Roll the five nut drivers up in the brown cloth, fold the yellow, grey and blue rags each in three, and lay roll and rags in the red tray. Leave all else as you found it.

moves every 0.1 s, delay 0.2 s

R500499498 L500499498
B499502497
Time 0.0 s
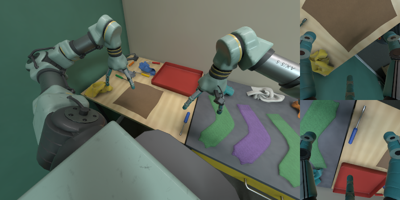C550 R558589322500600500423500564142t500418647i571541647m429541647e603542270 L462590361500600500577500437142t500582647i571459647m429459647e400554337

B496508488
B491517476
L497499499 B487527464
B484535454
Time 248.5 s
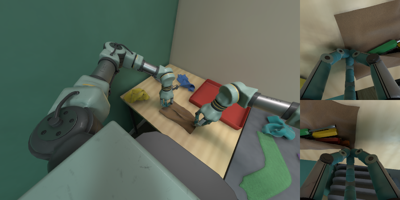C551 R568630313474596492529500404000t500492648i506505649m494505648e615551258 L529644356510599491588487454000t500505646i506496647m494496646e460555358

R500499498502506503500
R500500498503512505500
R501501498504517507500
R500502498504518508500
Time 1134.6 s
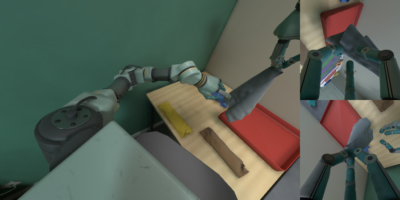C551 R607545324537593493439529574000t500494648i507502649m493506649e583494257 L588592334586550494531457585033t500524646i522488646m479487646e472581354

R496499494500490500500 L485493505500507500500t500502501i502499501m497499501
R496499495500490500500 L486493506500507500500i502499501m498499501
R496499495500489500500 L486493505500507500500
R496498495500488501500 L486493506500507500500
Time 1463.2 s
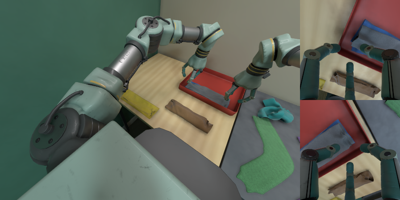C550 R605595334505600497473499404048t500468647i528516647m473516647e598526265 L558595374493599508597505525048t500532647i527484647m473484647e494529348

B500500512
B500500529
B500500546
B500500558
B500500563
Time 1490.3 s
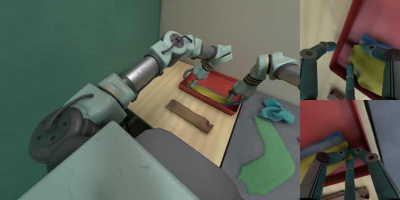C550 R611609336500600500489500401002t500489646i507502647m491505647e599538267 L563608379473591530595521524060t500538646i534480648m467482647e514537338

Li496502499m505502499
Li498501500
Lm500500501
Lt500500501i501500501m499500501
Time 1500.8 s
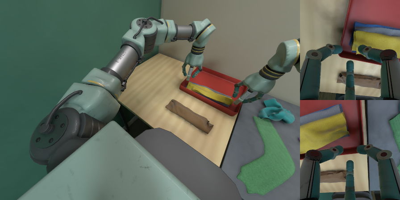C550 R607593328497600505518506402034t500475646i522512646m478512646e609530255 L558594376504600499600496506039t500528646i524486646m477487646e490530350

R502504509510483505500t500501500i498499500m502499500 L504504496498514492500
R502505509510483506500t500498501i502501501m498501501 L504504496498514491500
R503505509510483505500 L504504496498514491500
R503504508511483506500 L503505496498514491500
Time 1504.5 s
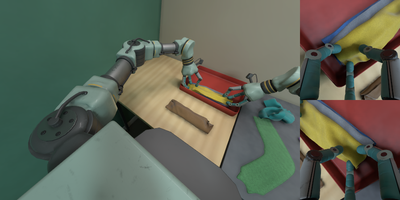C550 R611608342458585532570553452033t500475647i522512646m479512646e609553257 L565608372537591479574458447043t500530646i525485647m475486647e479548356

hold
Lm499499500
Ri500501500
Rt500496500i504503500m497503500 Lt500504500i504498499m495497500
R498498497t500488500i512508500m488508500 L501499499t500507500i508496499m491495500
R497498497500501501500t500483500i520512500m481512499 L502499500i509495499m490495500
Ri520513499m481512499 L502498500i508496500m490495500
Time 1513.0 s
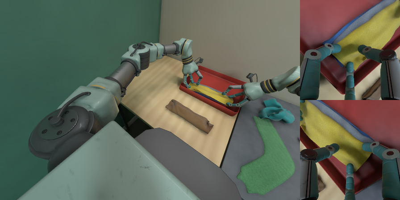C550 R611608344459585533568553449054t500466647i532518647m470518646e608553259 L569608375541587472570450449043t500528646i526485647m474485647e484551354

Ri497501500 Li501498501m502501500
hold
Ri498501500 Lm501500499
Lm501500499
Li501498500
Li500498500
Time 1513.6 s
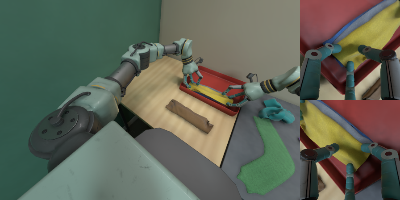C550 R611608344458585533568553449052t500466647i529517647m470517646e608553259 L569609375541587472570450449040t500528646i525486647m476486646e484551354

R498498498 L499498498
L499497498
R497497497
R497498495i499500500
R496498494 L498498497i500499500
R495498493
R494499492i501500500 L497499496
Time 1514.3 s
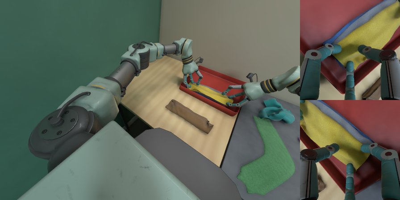C550 R611608343458585533568553449052t500466647i529518647m470517646e609553258 L569608375541587472570450449040t500528646i525485647m476486646e484551354

R494499492 L497499496i499500500
R495499492 L497499496
R495498494
R496499495 L499498497
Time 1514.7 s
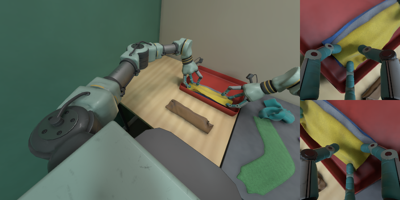C550 R609608341458585533568553449052t500466647i529517647m470517646e612553254 L568608375541587472570450449040t500528646i525485647m476486646e483551355

R497499496 L499499497
Li499500500
L499498498
R499497498i499500500 L499496498
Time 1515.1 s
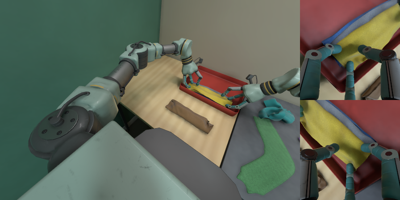C550 R608608340459585533568553449053t500466647i530517647m470517646e613553252 L568608374541587472570450449040t500528646i525485647m476486646e482551355

R499494498 L499494498
R499491498 L499492498
R499489498 L499489498
R499486498 L499486498
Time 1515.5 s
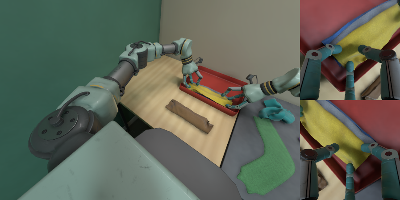C550 R608607340458585533568553449053t500466647i529517647m470517646e613553252 L568607374541587472570450449040t500528646i524486647m476486646e482551355

R499483498i501500500 L499483499
R499481498 L499481499i501500500
R498480498 L500480499
R499481498 L500482498
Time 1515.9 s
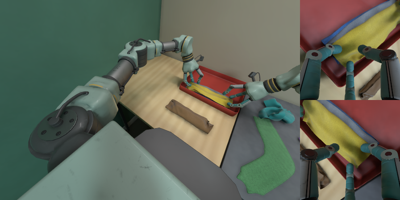C550 R608603340458585533568553449052t500466647i529517647m470517646e614550252 L568603374541587472570450449040t500528646i524485647m476486646e481548355

R499483498 L500483498
R499487498 L499486498
R499489498 L499489498
L499493498
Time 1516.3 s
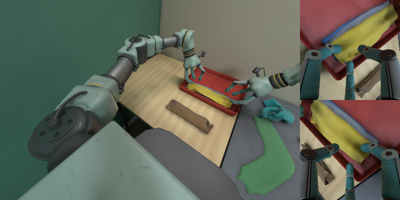C550 R608597340458585533568553449053t500466647i530517647m470517646e614547252 L568597374541587472570450449040t500528646i525485647m476486646e482545355

hold
hold
hold
hold
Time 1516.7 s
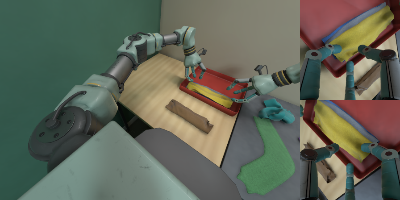C550 R608594340458585533568553449053t500466647i530517647m470517646e614545252 L568595374541587472570450449040t500528646i525485647m476486646e481543355

hold
R499498499
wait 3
R496499495501500501500t500495500i504502500m497502500 L495498496499500499500t500505500i503498500m496497500
R493499490502501502500t500487500i511506500m489506500 L490498493498501498500t500513500i511494500m489493500
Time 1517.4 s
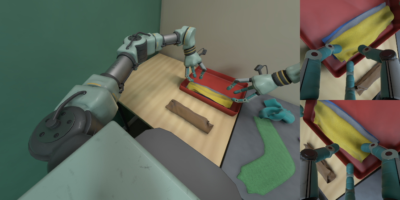C550 R608594340458585533568553449053t500466647i530517647m470517646e613545252 L568595374541587472570450449040t500528646i525485647m476486646e481543355

R489499484502501503500t500485500i513507500m487507500 L483498489497501497500t500521500i518490500m482489500
R486498480502501503500i510506500m490506500 L479497487497502496500m484491500
R483497478503501504500 L476497485496502496500
R483498478503502504500 L476498485496503495500t500504500
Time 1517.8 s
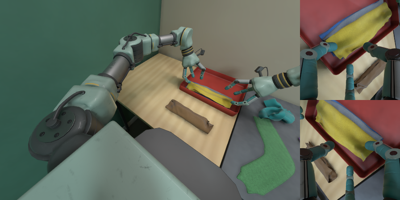C550 R606594337457583535566555449076t500453647i540523647m460523646e617546248 L564594372543585470568447450069t500543647i536479647m464479647e477544356

R483498478503502505500 L476498485496503495500
R484499479503501505500e511514476 L476498485496503495500
R483498479503501505500e509515479 L476497485496502496500e472507502
R483499478503501504500 L476499485495502496500e473506500
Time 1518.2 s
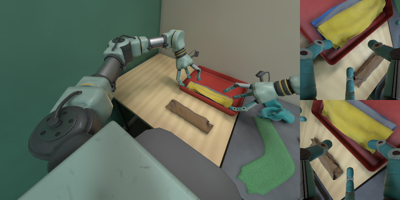C550 R600594330454580539562560450083t500450647i543525647m457525646e623549237 L556594367547581464563441450083t500550647i543475647m457475646e465547358

R483498479503501504500 L477497485496502496500e474504499
R483501479503501504500 L478501484496502496500
R484501481502500504500 L480501484497502497500
R485501482502500503500 L482501485497501497500
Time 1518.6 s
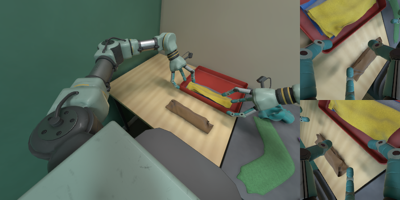C550 R594594323450576542558565452083t500450647i543525647m457525646e626554228 L547594362550576459559435452084t500550647i543475647m457475646e454549358

R485502483502500503500 L484501486498501497500
R485503483502500503500 L485502485497500497500
R485503483502500503500 L485503485
R485503484502500502500 L485503484498500498500
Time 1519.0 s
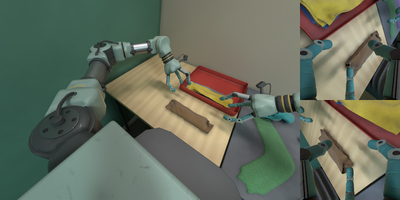C550 R588594317448573544556569453083t500450647i543525647m457525646e628557221 L541594357553573456556431453084t500550647i543475647m457475646e445552358

R485503484502500502500 L485503484498500498500
R485503484502500502500 L485503484498501497500
R485503483502500503500 L485503485498500498500
R484503483502500503500 L485503485498500498500
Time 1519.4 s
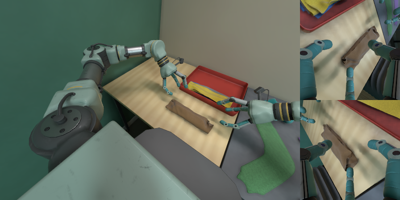C550 R583596311446570546554571455083t500450647i543525647m457525646e629560216 L536596351555570454554429455084t500550647i543475647m457475646e437554356

R485503484502500503500 L485503485498500498500
R485504484 L485503484498500498500
R485503484502500502500 L485503484498500498500
R485503484502500502500 L485503485498500498500
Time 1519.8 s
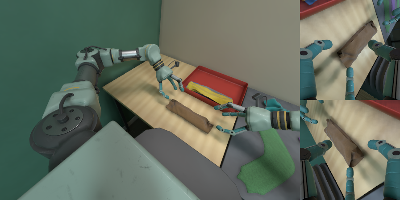C550 R577597306444567548551574457083t500450647i543525647m457525646e630563211 L531597346556568453552426457084t500550647i543475647m457475646e430556354

R487502486502500502500 L487503487
R490502488501499502500 L490502489499501498500
R494501492 L494500493
hold
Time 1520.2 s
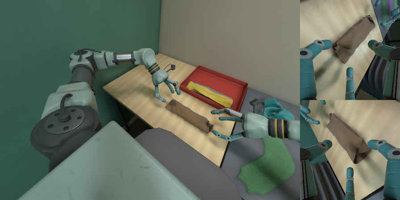C550 R572599301442565550550576458083t500450647i543525647m457525646e630565206 L526599341558565451550424458084t500550647i543475647m457475646e424557352

hold
L500499498
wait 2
L500499499
R500499500 L500499500
hold
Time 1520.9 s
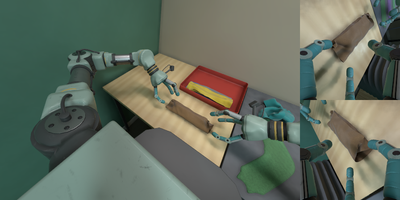C550 R571599300441564549549577459083t500450647i543525647m457525646e630566205 L525599340558564451549424458084t500550647i543475647m457475646e422557351

L500499500
hold
hold
hold
R499500500501501500500t500498500i502501500m498501500 L500501498t500502500i502499500m498499500
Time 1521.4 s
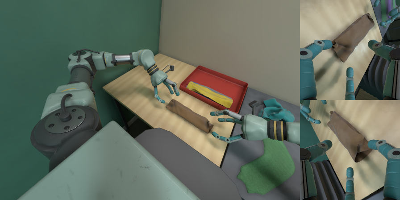C550 R571599300441564549549577459083t500450647i543525647m457525646e630566205 L525599341558564451549424458084t500550647i543475647m457475646e422557351

R498502500 L501502497
R497504500501501501500 L502504496499500499500
R497505500501501501500 L503505496
R496507501501502501500 L503507495499501498500
R496507501501502501500 L503507495
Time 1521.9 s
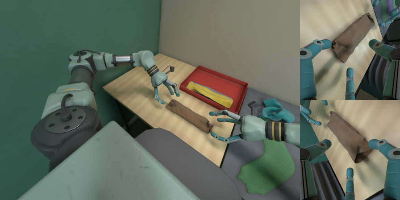C550 R571600300441563550548577459087t500449647i545526647m456526646e630567205 L525600340559564450549423459087t500552647i544474647m456474646e423558351

R496508501501502501500 L503508494499502499500
R496508501501502502500 L503508495499501499500
R496508501502502502500 L504508495498501499500
R496508502 L504508495499501498500
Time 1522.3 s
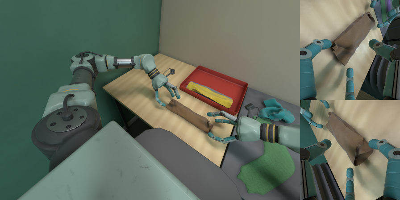C550 R570603301442562552546578458087t500448647i545526647m456526646e630569205 L527603338559562448547422459087t500552647i544474647m455474646e424560351

R496507502 L504507495499501499500
R495506502501501500500 L503506495
R496505502 L503505495
R496505501 L503505495
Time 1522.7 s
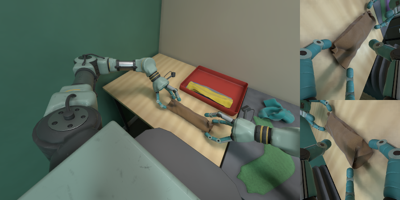C550 R568606302441560554544580459087t500448647i545526647m456526646e629572205 L528607337559561447545420460087t500552647i544474647m455474646e425562352

R497504501 L503504496
R497503501 L502503497
hold
hold
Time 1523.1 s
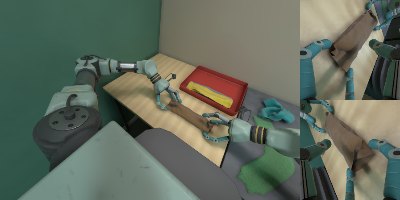C550 R567609303442560555544580459087t500448647i545526647m456526646e628574206 L529609336559561447545420460087t500552647i544474647m455474646e426563352

Li501499500
hold
Li501498500
Ri500501500m499502501
Lm499498501
Rt500504500i496499500m504499500 Lt500496500i496501500m504501500
R499500499499500500500t500512500i490494500m510495500 L501500499t500488500i489505500m511506500
Rt500512500i490494500m510495500 L501500499501500500500t500488500
R500500499499500499500t500512500i490494500m510494500 L501500499501500501500t500488500i490506500m510506500
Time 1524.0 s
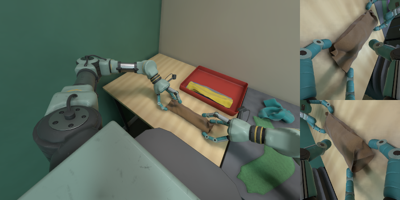C550 R567609303442560555544580459086t500449647i544525647m456525647e628574206 L529609336559561447545420460086t500551647i545475647m456475647e426563352

R501500499499500498500t500512500i489494500m511494500 L500499498502500501500t500488500i490506500m510506500
Rt500512500i489494500m511494500 L500500498t500488500i490506500m510506500
R500500499499500498500t500503499i496498499m504498499 L500500498501500501500t500498499i497502499m503502499
R500500499t500510497i488493496m512493496e501495503 L500500499501500502500t500491497i488507496m512507496
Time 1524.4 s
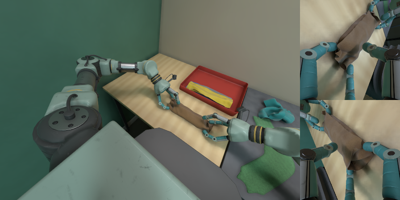C550 R567609303442562554545579458058t500464647i533519647m468519647e628574207 L530610335558562447546421459058t500536647i532481647m468482647e427563352

R500500499499500499500t500502499i498499499m502498499 L500500499t500499500i498501500m502501500
R500500499499500499500t500510497i488493496m511493496 L500500499501500501500t500491498i490506497m510506497
Rt500499502i501501502m499501502 L499500499501500501500t500501502i501499502m499499502
R500500498t500503500i495497499m505497499 L499500499t500496499i494503498m506503498
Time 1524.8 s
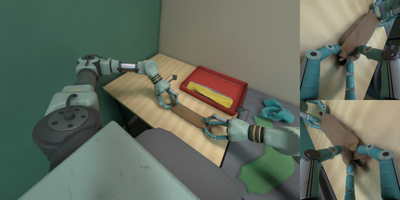C550 R567610303443563553546578457035t500474645i522513645m478513645e629572208 L530610335557563448547423458036t500527645i522487645m478487645e427563352

R501500498t500496502i505503502m496503502 L499500499t500495499i493504498m507504498
R501501498 L499500499i493504498m506503498
R501501499i504502502m496502502 L499500500t500498500i498501500m502501500
Rm498501501 L499500500m499499501
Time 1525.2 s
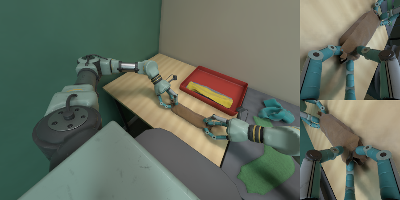C550 R567610303444564552547577456030t500476646i519511645m480511645e629572208 L529611335557564449548423457028t500523645i518489644m482490644e427563352

R501500498 L499500500i502499501
R501500498 L498500500t500501501i502499502m498499502
L498500500t500502501
L499500499i502499501m498499501
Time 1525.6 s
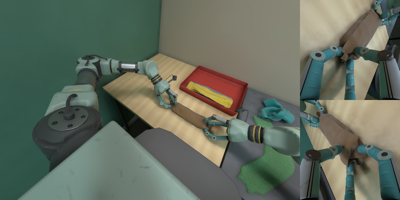C550 R568611303444564552547577456037t500473646i523513647m477513647e629572207 L529611336557564449548423457024t500521645i516490644m483491644e427563352

Lt500500501
Ri500501500
hold
hold
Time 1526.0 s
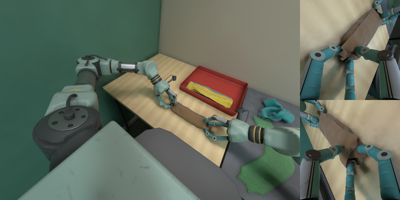C550 R568611303444564552547577456037t500473646i523513647m477513647e629572207 L529612336557564449548423457028t500522646i519489646m481489646e427563352

R500500499t500503500i496498500m504498500 L500500499t500498499i498501500m502501500
Rt500504500i495498500 Lt500492497i490506496m510506496
Rt500504500m504498500 L499501499501500500500t500485493i481511490m519511490
R500500499499500499500t500504500i495498500m504498500 L499501499t500481490i476514485m524514485
Rt500504500i495497500m504498500 L499501499501500501500t500485492
R500500499t500504500m504497500 Li484509490m515508491e504497502
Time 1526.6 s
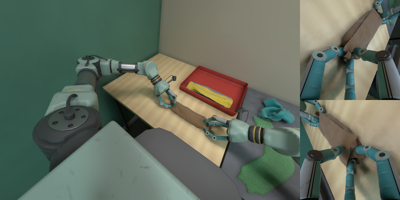C550 R568612303444564552547577456030t500477646i519511647m480512647e628572207 L529612336557564449548424457011t500515644i511493643m489494643e427563352

R500501499t500504500i495497500m505497500 L500500500
Rt500505500i495497500m505497500 Lt500487494i483508490m516508490
Rt500505500i495497500m505498500 L500500499i483508489
R499500499t500505500i495497500m505497500 L500500499
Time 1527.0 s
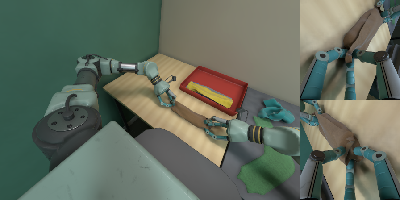C550 R568612303444565552548576456020t500481646i515508647m484509647e629572207 L529613336556565449549424456004t500512642i509496642m492497641e427562352

R499501500t500505500i495497500m506497500 Lt500486493i482509488m517508489
R499501500499500499500t500506499i494497499m506497499 Lm517509489
Rt500506499i494497499m507497499
Rt500502499i493497499m507497499 L500500499t500485492
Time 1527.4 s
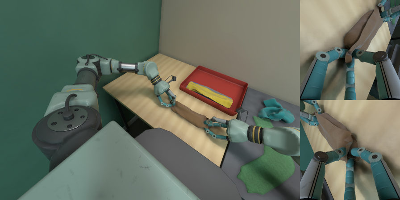C550 R568612303444565552547576456010t500485647i510505647m488506648e629572208 L529613336556565449549424456004t500512643i509496642m492497642e427562352

Rm508497498 Li481510487m518509488
Ri493497499m504499498
Rt500508497i491497495m511495494
Rt500516493i481492487m521490487
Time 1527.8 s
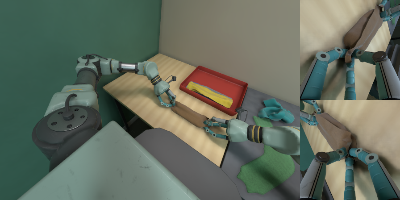C551 R571616304444566551549576456006t500486648i507502648m490504649e633576210 L531616337557565450549424457004t500512644i509496643m492497642e430566352

Rt500523488i473487478m530485478
Rt500523486i472486476m531485476
Rt500523486
Ri472487477
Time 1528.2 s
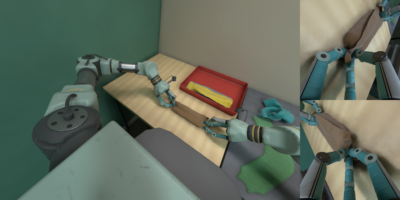C551 R571616304444566551549576456002t500488647i506500647m491503648e633576210 L531616337557565450549424457004t500512644i509496643m492497642e430566352

hold
hold
hold
hold
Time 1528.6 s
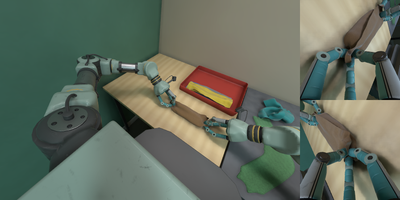C551 R571616304444565551549576456002t500488647i506500647m491502648e633576210 L531616337557565450549424457004t500512644i509496643m492497642e430566352

R500500499 L500498499
R500498499 L500497499
R500496499 L500495499
R499495499 L500494499
R499494499 L500493499
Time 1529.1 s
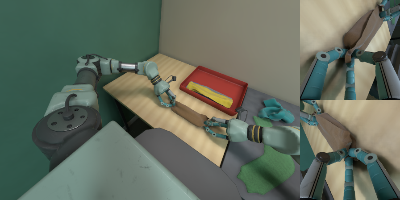C551 R571616304444566551549576456002t500488647i506500647m491502648e633575210 L531616337557565450549424457004t500512644i509496643m492497642e430566352

R499494499 L500493499
R500493499 L500494499501500501500
R500493499 L500494499
R499493499499500499500 L500494498502500501500
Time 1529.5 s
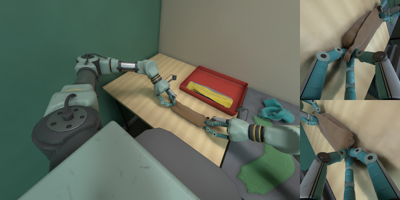C550 R568611303445566551548575455001t500490646i506500647m491503648e629571208 L529611336556565449549424456004t500511644i509496643m492496642e427562352

R499494499 L500493498501500501500
R499494499499501498500t500521487 L500493499501500502500
R500495499499501498500 L500493499501500502500
R499494500499500498500 L501493499502500502500
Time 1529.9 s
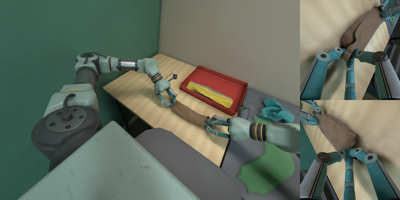C550 R568609303445567551549574454001t500490646i506500647m491503648e629569209 L529609336555567450550426455004t500511644i509496643m492496642e427560353

R499494499498500498500 L500493498
R499494499 L500494498502501501500
R499494499498500498500 L500494498502500501500t500485492
R499494499 L500493499502500502500
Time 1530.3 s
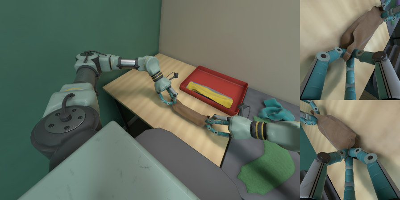C550 R568607303447569550550573453001t500490646i506500647m491503648e629568210 L529607336554569452551428454004t500511644i509496643m492496642e428559353

R499494499499500498500 L500493499m518510487
R499495499499500499500 L500494499501500502500t500485491i480511486
R499495499499500499500 L500495499
L500496499
